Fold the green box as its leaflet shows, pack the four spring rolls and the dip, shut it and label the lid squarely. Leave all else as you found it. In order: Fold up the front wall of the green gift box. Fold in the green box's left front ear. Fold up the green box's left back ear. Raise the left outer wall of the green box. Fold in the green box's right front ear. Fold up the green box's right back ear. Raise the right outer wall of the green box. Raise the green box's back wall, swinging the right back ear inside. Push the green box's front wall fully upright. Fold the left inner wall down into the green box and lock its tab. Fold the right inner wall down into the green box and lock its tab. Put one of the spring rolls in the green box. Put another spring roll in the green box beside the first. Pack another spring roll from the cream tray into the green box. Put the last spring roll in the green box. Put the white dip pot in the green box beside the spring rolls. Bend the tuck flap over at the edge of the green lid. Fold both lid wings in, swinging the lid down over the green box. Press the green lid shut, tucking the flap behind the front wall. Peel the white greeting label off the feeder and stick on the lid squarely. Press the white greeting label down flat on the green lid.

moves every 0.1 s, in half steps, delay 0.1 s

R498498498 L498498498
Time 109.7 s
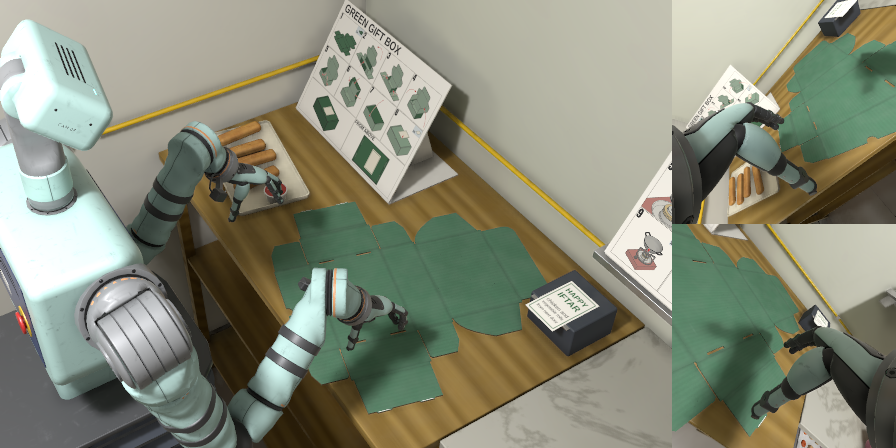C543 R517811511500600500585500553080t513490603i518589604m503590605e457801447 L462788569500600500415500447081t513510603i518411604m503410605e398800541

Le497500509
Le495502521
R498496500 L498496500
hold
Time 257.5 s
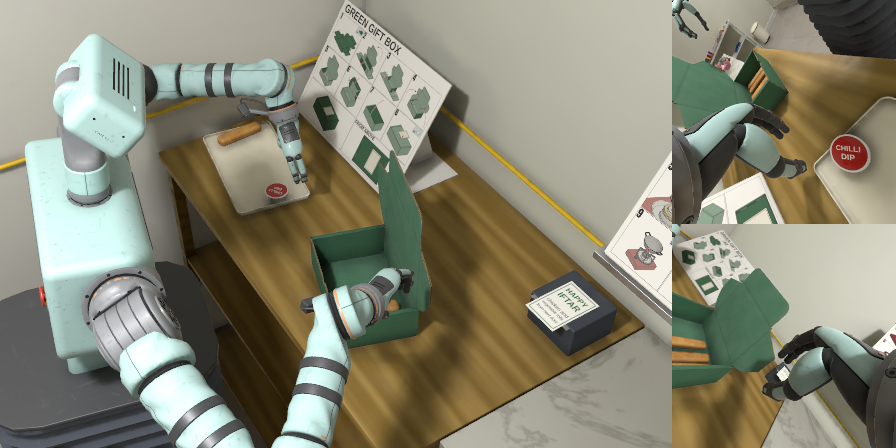C543 R524783505526591534554458572040t512513605i518565605m504566605e477771406 L474816634507598518463486592045t513489604i517432605m504432605e393770648

L447504586513486506500
L447502586513486504500
L447502584513488504500e462484500
L447504584513488504500
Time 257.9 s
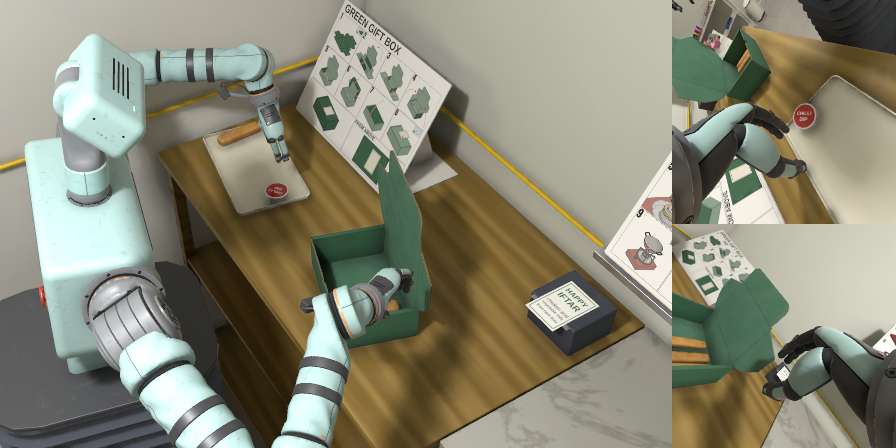C543 R524783505526591534554458572040t512513605i518566605m504566605e477772406 L463817653502596528455476586045t513489604i517432605m504432605e383765648

L447504586513488506500
L447504586513486506500
L445504584513486504500
L445504584513488504500
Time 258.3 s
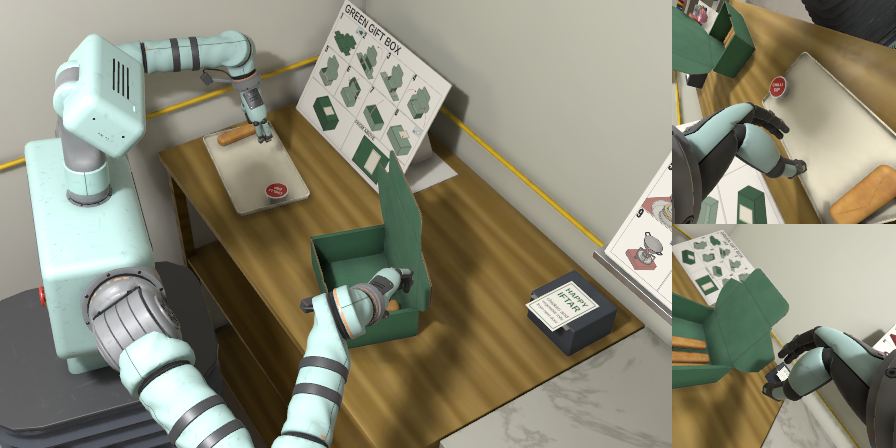C543 R524783506526591534554458572040t512513605i518566605m504566605e477772406 L451819673496593536448467579045t513489604i517432605m504432605e377761648

L447502586513488504500
L452502579513488504500
L469502548509492505500
hold
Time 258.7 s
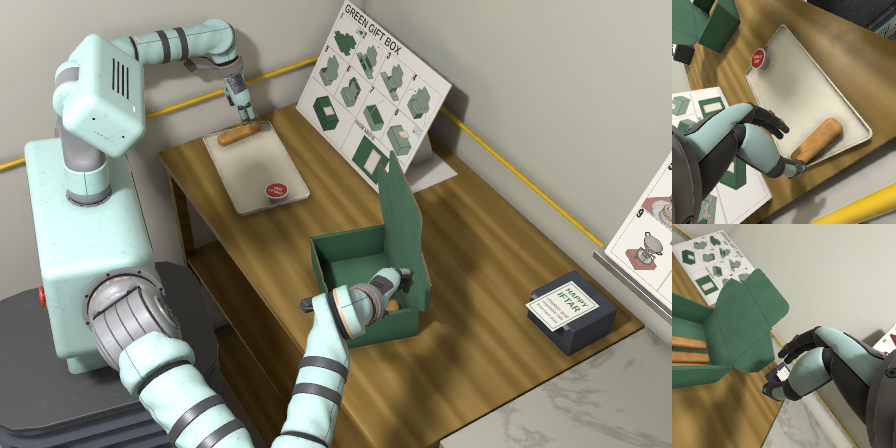C543 R524783506526591533554458572040t512513605i518566605m504566605e477772406 L441820689490590542443460572045t513489604i517432605m504432605e376761648

L500496498
hold
hold
hold
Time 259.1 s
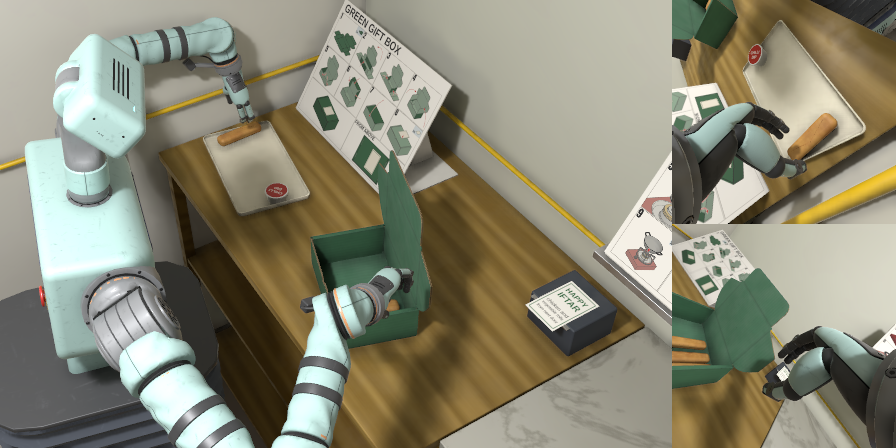C543 R524783506526591534554458572040t512513605i518566605m504566605e477772406 L442820689489590543443459571045t513489604i517432605m504432605e376761648

L498536500500498498500
L498570500500496498500
L500558500500498500500
L500530498
